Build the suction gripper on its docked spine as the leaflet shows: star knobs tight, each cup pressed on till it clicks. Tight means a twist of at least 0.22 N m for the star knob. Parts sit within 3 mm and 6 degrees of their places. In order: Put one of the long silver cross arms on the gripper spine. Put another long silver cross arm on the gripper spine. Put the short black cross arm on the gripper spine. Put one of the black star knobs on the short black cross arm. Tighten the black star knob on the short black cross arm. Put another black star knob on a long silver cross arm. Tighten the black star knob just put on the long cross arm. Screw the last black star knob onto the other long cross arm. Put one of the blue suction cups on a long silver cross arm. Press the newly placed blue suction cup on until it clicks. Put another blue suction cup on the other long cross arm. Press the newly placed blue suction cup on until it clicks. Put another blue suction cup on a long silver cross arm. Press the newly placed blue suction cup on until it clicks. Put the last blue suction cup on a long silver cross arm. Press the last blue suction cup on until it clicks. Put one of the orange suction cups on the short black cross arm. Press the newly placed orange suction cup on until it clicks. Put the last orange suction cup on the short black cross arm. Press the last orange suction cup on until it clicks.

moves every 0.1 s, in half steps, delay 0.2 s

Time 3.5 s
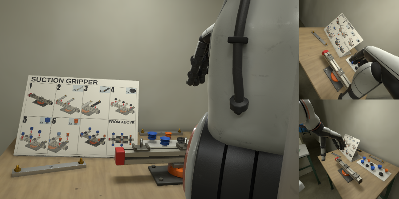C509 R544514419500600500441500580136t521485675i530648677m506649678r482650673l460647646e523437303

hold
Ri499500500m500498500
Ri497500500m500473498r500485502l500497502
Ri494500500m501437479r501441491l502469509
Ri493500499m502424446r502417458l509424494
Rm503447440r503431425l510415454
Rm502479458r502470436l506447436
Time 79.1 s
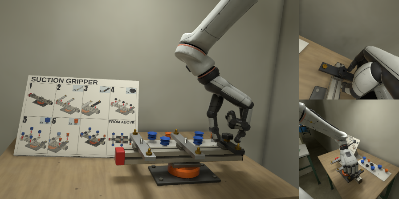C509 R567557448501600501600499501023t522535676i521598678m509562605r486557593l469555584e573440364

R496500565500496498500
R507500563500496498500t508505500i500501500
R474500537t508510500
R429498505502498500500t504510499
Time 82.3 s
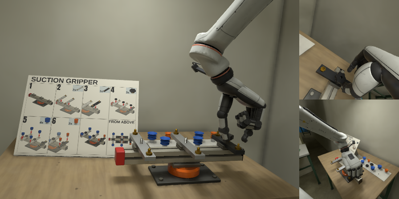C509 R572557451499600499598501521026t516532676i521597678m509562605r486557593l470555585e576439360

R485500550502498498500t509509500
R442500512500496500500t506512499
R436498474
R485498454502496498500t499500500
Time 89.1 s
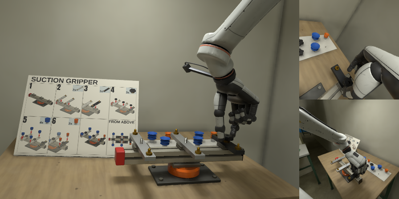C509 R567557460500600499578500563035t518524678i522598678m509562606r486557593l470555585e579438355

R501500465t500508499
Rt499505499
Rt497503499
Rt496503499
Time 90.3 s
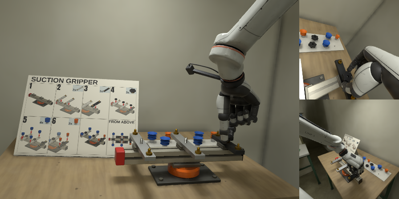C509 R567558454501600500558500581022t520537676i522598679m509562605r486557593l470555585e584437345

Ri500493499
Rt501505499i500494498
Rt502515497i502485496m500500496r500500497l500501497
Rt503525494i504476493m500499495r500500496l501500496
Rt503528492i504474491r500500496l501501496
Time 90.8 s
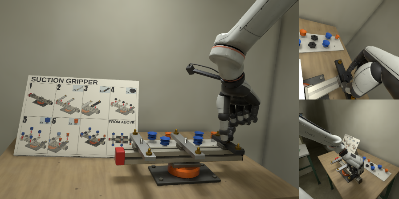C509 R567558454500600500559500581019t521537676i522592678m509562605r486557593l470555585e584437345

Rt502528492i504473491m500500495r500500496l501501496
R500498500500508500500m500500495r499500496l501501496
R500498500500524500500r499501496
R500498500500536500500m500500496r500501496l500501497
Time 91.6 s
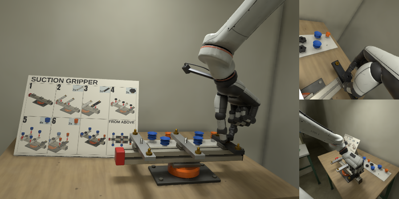C509 R567558455500600501578499562016t516539676i523590678m510562593r486558583l470558575e581437350

R500498498498538500500t510526493i503475492r499502498l500501498
R500498498498538500500t511528492i503474491m500502498l500501499
R500500498500540500500r500502499
R498500498500532500500t513528492
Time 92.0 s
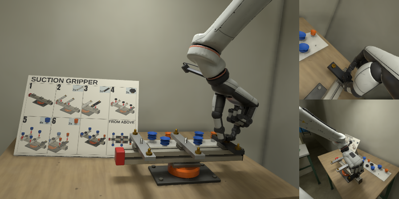C509 R567558454500600500594500535016t515539676i522590678m510563589r485560580l469559572e576439360

hold
R500498498498504502500
hold
Rt515528492
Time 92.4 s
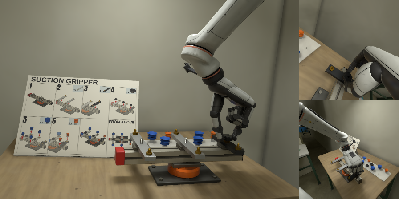C509 R567558455500600501598500522017t514539676i522590678m510564588r486561579l469560572e574440363

Rt508514497i501487496
Rt499500500i500499500
Rt500499500i500501500
Rt500498500i500501500
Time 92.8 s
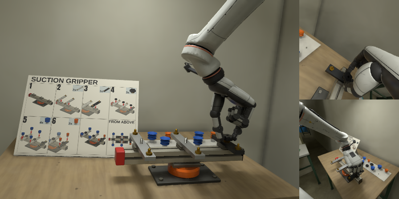C509 R567558455500600500598500522017t514539676i522591678m510564588r486561579l469560572e574440363

R500500498t501498500i500501500
Rt501497500i500501500
Rt503497500i500505499m500498506r500497504l501498504
Rt505498500i499506499m500497510r500496505l500498504
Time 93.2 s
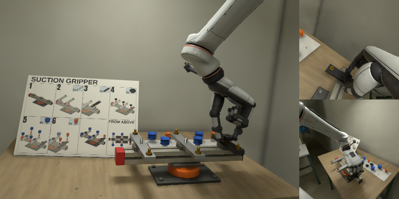C509 R567558454500600500598500521021t514537676i522594678m510564588r486561579l469560572e574440363

Rt505500501i499504500m499498512r500497509l501497508
Rt504500500m499500509r500499507l500499505
Ri500499500m499501506r500499505l501500504
Rm500500503r500500503l501500502
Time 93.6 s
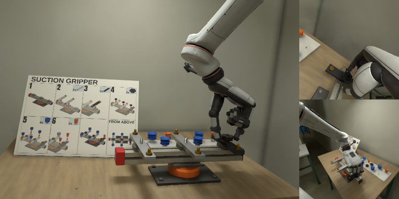C509 R567558454500600500598500521025t520534677i521600678m509561601r486557588l469556580e574440363

Rm500500503r500500503l501500502
Rr500500503l500500502
Rm500501501l500500502
R500488498t501499500i500501500
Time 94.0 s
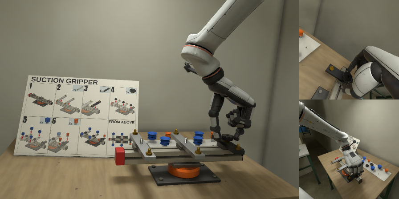C509 R567558454500600500598500521024t520534676i522599678m509561605r486557592l470556582e574440363

R500468498l501499501
R496456509l501499501
R490460527
R481474549
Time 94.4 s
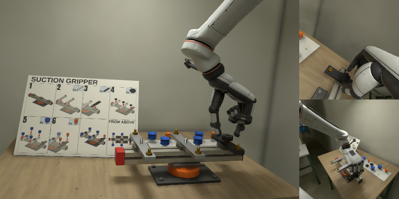C509 R566552455500600500598500521026t521533676i522600678m509562605r486557593l470556584e575439361

R472488572500496500500
R465500587500488500500
R464506591500476500500
R465512589502468500500
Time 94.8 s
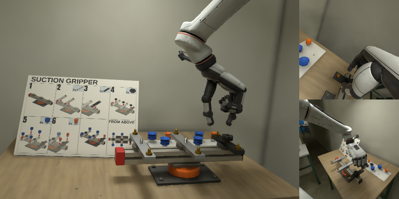C509 R561549470500600499597500525026t521533676i522600678m509562605r486557593l470555584e570443372

R465518589502464500500
R464522591503464503500
R465526589503464503500
R465530587503464503500
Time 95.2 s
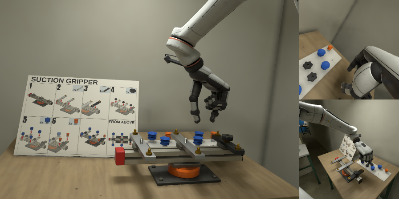C509 R554552487501600498589500545026t521533676i522600678m509562605r486557594l470555584e566447381

R466534585503466503500
R469540579506470501500
R470548575506478501500
R475552558503486503500
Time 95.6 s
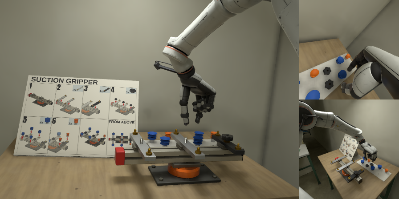C509 R546559507501600498574501567026t521533676i522600678m509562605r486557593l470555584e563455393

R484548537503494503500
R494534517
R499514504
hold
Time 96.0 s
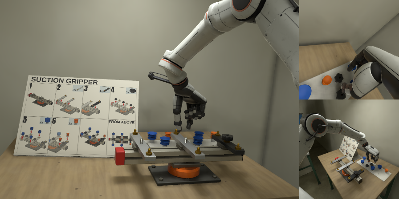C509 R542571519501600498568501573026t521533676i522600678m509562605r486557594l470555584e559466404

hold
hold
R497514503
R494530507
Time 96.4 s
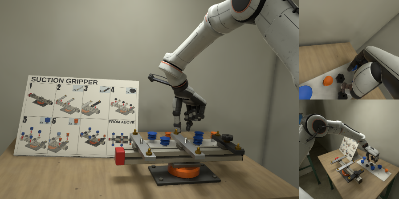C509 R542571519500600500568500573026t521533676i522600678m509562605r486557594l470555584e559466403

R495540505
R497540503
R500534500
R500524498
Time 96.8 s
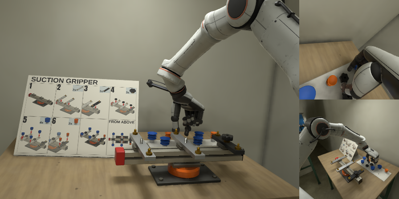C509 R540578520500600499568500573026t521533676i522600678m509562605r486557594l470555584e557469406

R500510498
hold
hold
Rt500501500i500498500
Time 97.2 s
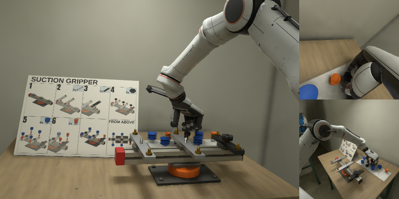C509 R540583520500600500568500573026t521533676i522600678m509562605r486557594l470555584e557471408

Rt500507500i500492500
Rt500510500i500489500
Rt500510500i500493500
Rt500499500i500498499
Rt500501499i501494498m500500497r500501497l500501498
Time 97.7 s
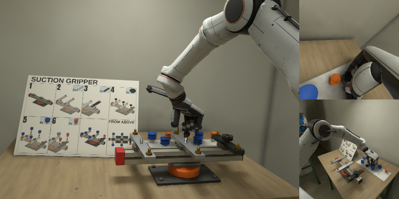C509 R541583520500600500568500573017t521540676i521595679m509562605r486557594l470555584e557471408

Rt500502499i501493498m500499495r500500496l501500496
Rt501509499i501489498m500500495r500500496l501501496
Rt501509499i501488498m500500495r500500496l501501496
Rt501509498i501487497m500500496r500500496l500501497
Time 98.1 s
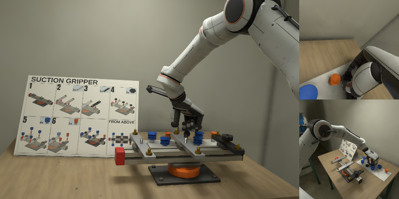C509 R541583520500600500568500573017t521540676i522595678m509562601r486557590l470556581e557471408

Rt501510498i502486497m500500496r500501496l500501497
R500494498t501511497m500500496r500501496l500501497
R500474498i502485496m500500496l500501497
R501446496t501513497i502484496m500501496r499501497l500501497
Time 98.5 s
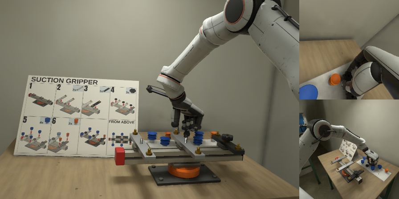C509 R541583520500600500568500573016t522541676i521594678m509562596r486557585l470557577e557471408

R500418492t501512497i502486496m500501497r499501497l500501497
R499400485t501511497i502488497m500501497
R499392475t500510498i501489498m500501498r500502498
R497394465t501511497i501488497
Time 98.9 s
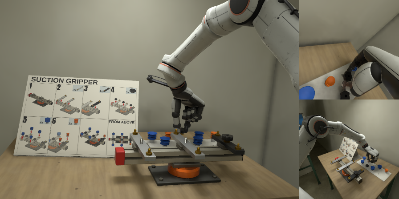C509 R540567519500600500569500573017t522540676i522593678m509563591r486558581l469559573e559464402

R497404448t501513497i502486497r500502499
R496416434t501515496i502485496
R495430419
R495442407
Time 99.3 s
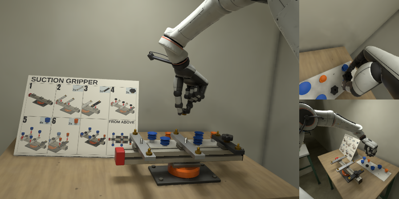C509 R539546508500600501568499573017t521540676i522593678m509564589r486560580l469559573e562453390

R495460399
R494476392
R495490390
R495502390
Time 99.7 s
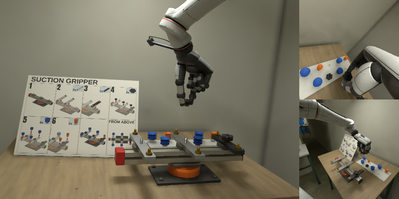C509 R538537490500600501568499573017t522541676i521593678m509564589r486561580l469559573e566445376

R495512390
R494520392
R494530394
R495536401
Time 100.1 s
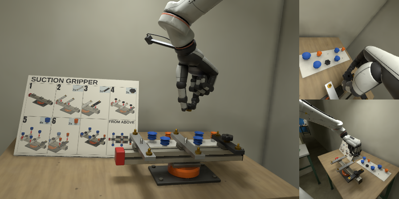C509 R536539463500600501568499573017t522541676i521593678m509564589r486561580l469559573e574438357

R496540421
R499536447
R500522473
hold
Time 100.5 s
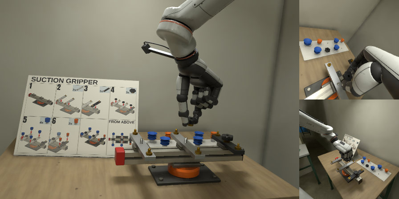C509 R535546447500600501568499573017t522541676i521593678m509564589r486561580l469559573e578437350

Rt500512497i502487496m500500499r499501499
Rt500507499i501492498l500501499
R500502500t500506499i501493499
R493512505m500500501l501500500
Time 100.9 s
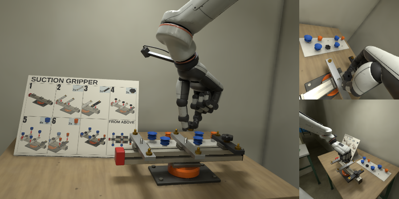C509 R535548445500600500568500573017t521540676i521593678m509564589r485561580l469559573e578437350

R486522507500500498500r500500501l501499501
R486524507i501493498
R493520505
R498516502500500500500t500507498i501492498
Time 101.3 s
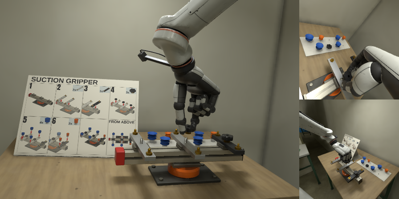C509 R532552447501600500569499573018t521540677i521594679m510564589r485561580l469559573e575438353

R500516498i501493498
R502516498
R502518498500504500500i501492498
R502512500502528500500t501506499i501493499
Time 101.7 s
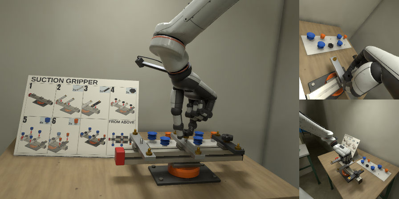C509 R532555447501600500568499573017t521540676i521594678m510564590r485561580l469559573e573438355

R500502500502554500500
R500498500500568500500t502507499
R500500500500570500500t502509498i501490498r500500499
R500500500500568500500t502510498i501488497
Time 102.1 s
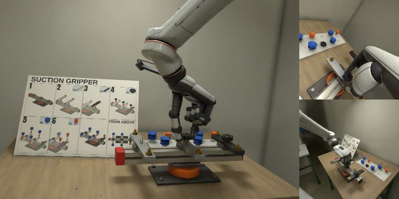C509 R532557447501600500589499545017t520540676i521594678m510564590r485561580l469559573e566441363

R500498500498564500500t503511498i502487497
R500498500498540500500t502512497i502485496m500500499
Rt502513497i502484496l500500499
hold
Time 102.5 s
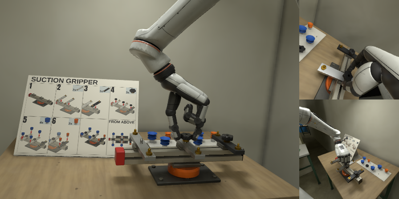C509 R532557447501600500600499504016t520541676i521594678m510564589r486561580l469559573e559445372

hold
Rt501507498i501492498
Rt499500500i501500500l500500501
Rt500499500i500501500
Rt500498500i500501500
Rt500498500i500501500l501500500
R502500498t500497500i500502500
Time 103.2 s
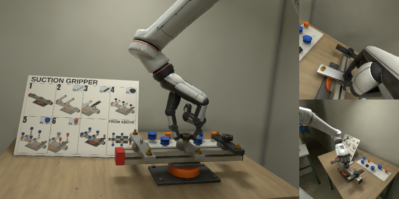C509 R532557447501600500600499503019t520540676i521597679m510564589r486561580l468559573e559446372

Rt500497500i500503500
hold
Rt501498500i500501499m500499507r500498506l501497504
Ri500499499m500499508r500498505l501499503
R489498512m499501510r500498509l501498508
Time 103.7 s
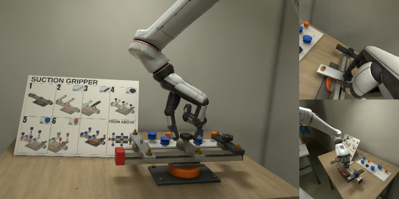C509 R532557447501600500600499503024t520536676i521600679m510564589r486561580l468559573e559446372

R470500536500500502500m499499509l501499505
R472500527r500499507l501499503
R500500482i501495500m500499504r500500503l501500502
R511498447502502502500i500494500r500500502l501500502
